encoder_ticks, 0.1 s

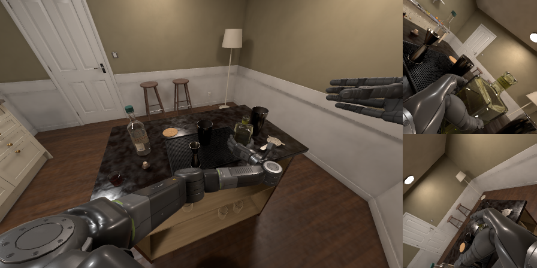R joints 68 45 -21 125 -106 69 -67, 421 -98 452, 13 98 -14, 98 -15 -13, 96, tips 15 -12 123, 21 106 124, 4 106 125, -13 107 122, -28 104 102. L joints 56 -4 -70 59 147 105 -2, 635 77 110, 97 19 -12, 20 -98 0, 83, tips 15 0 124, 21 -99 125, 4 -95 125, -13 -96 122, -28 -97 106. Torso joints 382. Camera 71 35 538, 72 34 -60, 43 -90 0
2817,2561,1807,3468,837,2836,1291,96,15,-12,123,21,106,124,4,106,125,-13,107,122,-28,104,102,2690,2006,1246,2718,3715,3246,2030,83,15,0,124,21,-99,125,4,-95,125,-13,-96,122,-28,-97,106,382

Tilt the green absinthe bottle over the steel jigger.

2817,2561,1807,3468,837,2836,1291,96,15,-12,123,21,106,124,4,106,125,-13,107,122,-28,104,102,2691,2003,1247,2711,3715,3245,2032,68,17,-42,119,21,-81,128,4,-85,125,-12,-91,122,-27,-95,107,382
